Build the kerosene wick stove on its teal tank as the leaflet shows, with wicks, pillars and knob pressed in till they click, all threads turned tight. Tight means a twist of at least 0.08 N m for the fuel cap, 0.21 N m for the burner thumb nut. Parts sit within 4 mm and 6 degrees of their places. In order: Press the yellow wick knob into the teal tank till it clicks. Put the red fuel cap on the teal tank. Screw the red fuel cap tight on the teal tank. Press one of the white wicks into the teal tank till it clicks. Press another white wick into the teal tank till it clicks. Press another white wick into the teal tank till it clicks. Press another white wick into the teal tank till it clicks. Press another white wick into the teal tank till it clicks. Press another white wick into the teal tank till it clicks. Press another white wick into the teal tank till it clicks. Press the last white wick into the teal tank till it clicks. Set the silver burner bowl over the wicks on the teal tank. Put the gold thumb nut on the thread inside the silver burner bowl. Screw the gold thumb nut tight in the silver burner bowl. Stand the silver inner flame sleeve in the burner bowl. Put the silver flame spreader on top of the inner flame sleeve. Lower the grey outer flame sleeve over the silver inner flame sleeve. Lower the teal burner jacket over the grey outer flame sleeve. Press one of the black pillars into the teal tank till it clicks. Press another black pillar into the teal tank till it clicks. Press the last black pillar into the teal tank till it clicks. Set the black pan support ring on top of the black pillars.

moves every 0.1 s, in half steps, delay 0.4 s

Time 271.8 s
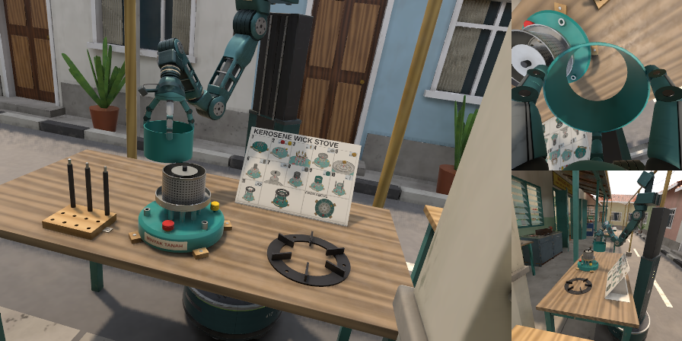C521 R434572519500600501478500598148t500416652i572542652m428541653e460562570

R579448431500488500500
R590474443498486501500
R584504452498486501500
R561546468
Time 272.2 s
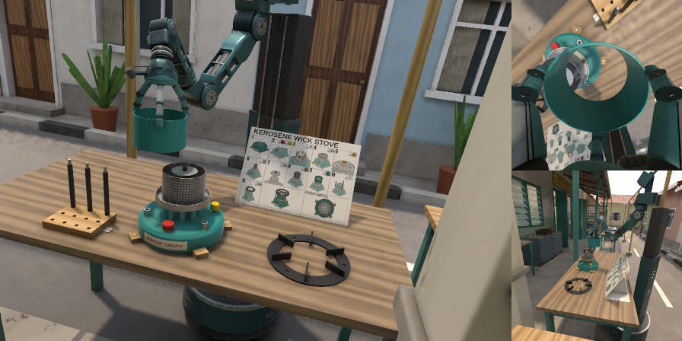C521 R433559502500600500480500598148t500416652i572542652m428541653e455550555

R535576481
R513588494
R502582499
R499574503
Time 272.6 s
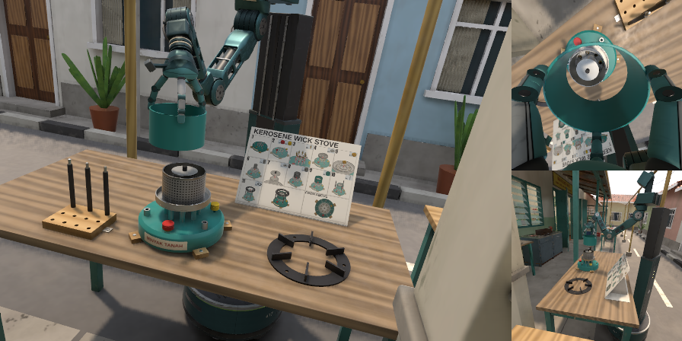C521 R450553489499600500471499596148t500416652i572542652m428541653e463545545

R499570503
R501568502
R500564500
R500552500
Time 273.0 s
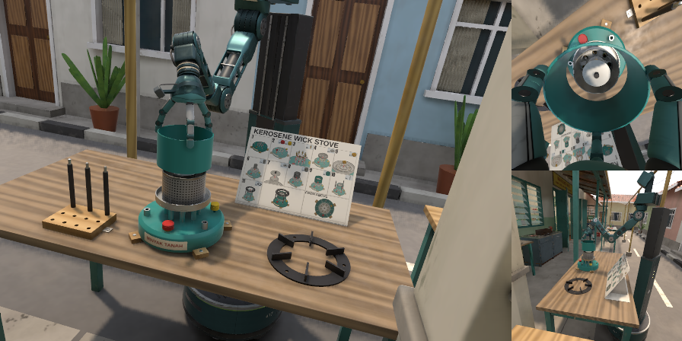C521 R455567487499600501470499595148t500416652i572542652m428541653e468553551

R500536500
R500518500
hold
hold
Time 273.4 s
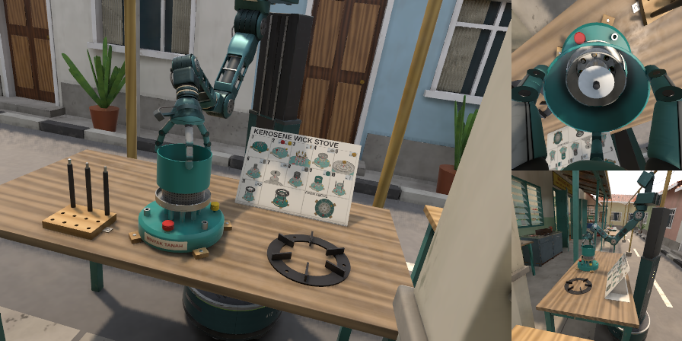C521 R455583487500600501470499595148t500416652i572542652m428541653e471558557

hold
hold
hold
hold
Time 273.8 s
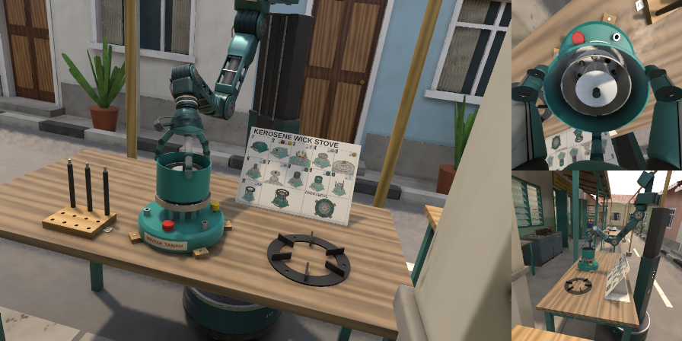C521 R455589487500600500470500595148t500416652i572542652m428541653e471559559

R501500502
R502502503499500498500
R502506503
R501508502
R500510500
R500508500
R500508500
R500508500
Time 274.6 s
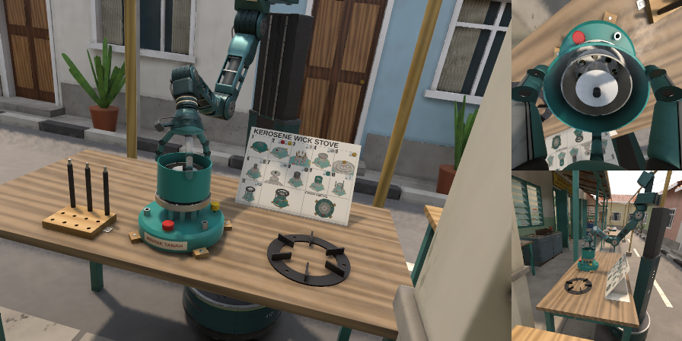C521 R455589487500600500470500595148t500416652i572542652m428541653e472560559

R500508500
R498508501
R499508503
R501510502
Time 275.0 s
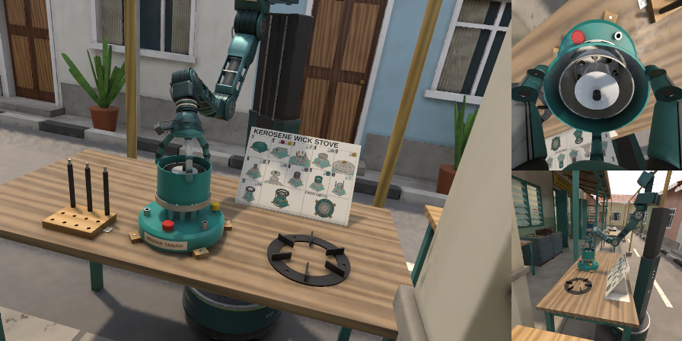C521 R455591487500600500470500595148t500416652i572542652m428541653e472560560

hold
R500502500
hold
hold
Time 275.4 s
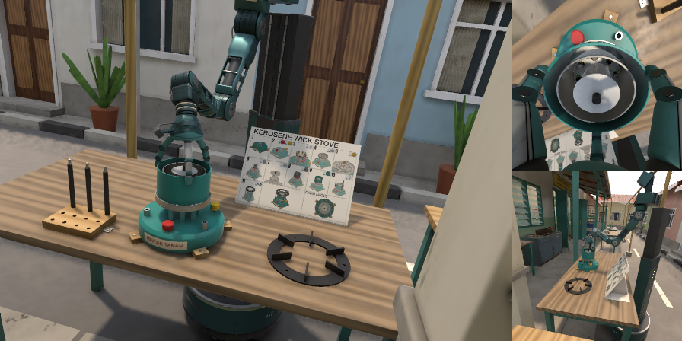C521 R455593487500600500470500595148t500416652i572542652m428541653e472561561

Rt500512504i484491505m516491505
R500498500t500501500i500500501m500500501
Rt500499500i501500500m499500500
R500498500t500499500i501500500m499500500
Rt500498499i501500499m499500499
Rt500498499i501501499m499501499
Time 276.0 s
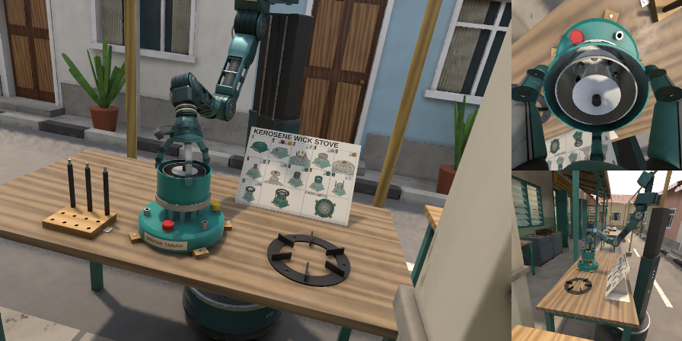C521 R455594487500600500470500595148t500415652i573542652m427542652e472561561

Rt500494496i505503496m495503496
Rt500496497
Ri503502498
Rm499501499
hold
R500498500
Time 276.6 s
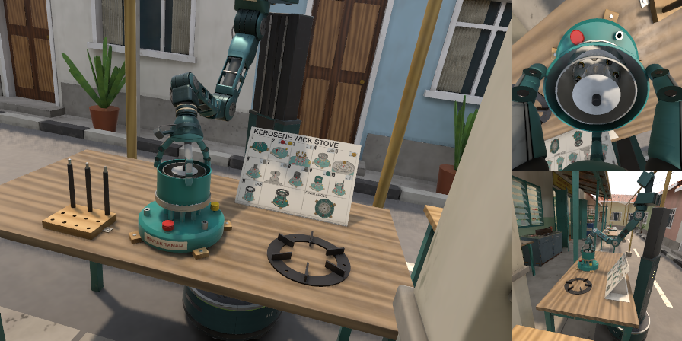C521 R455594487500600500470500595148t500411650i576544650m424544651e472561561

R500496500t500500501
R500490500
R500488500
R500484500
R500480500t500504502i498499502m501500501
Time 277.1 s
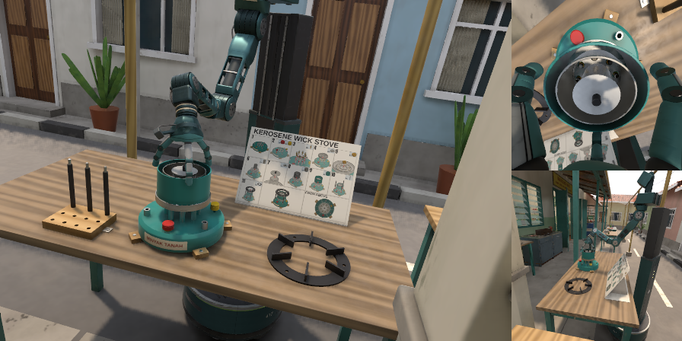C521 R455594487500600500470500595148t500408648i579546648m421545648e472561561

R500476500t500509504i493496504m506497504
R498474501t500512503i489494504m509495504
R496472501502502499500t500509502i489494503m510494503
R491472501i491495501m508495501
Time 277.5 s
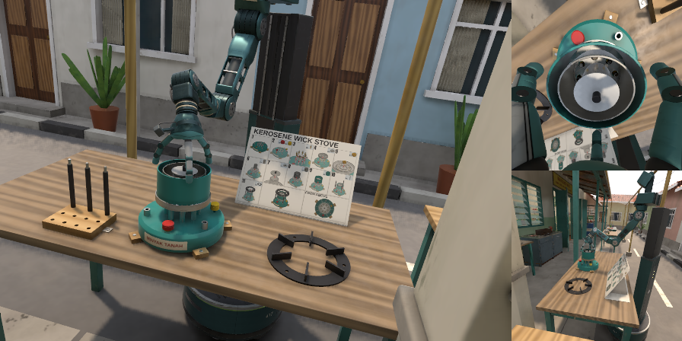C521 R455592487500600500470500595148t500408649i579546648m421545648e472560560

R486476500500504500500t500502500i490494500m510494500
R479482502500504500500t500503500i490494500m511494500
R472488502500506500500t500507500i490494500m511494500
R467492501500506500500t500510500i490494500m511494500
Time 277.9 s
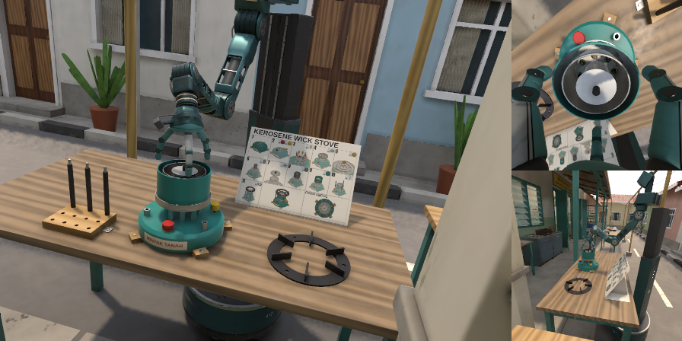C521 R454587487500600500470500595144t500420652i569540652m429541652e471559558

R463496499500508500500t500509500i490494500m511494500
R458500499500510500500t500508500i490494500m511494500
R457502501500510500500t500508500i490494500m511494500
R456500503500508500500t500509500i490494500m511494500
